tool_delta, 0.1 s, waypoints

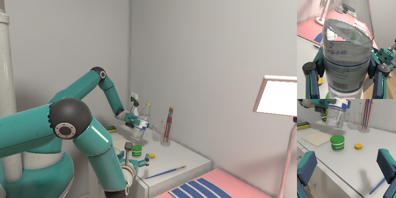R -41 382 740, 18 0 98, 98 0 -18, 96. L -18 317 962, 63 0 -77, -71 -40 -58, 60. Camera 488, 1 18 98, 100 -4 0

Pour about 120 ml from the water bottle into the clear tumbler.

R500500500500500500500 L498456457501501470498
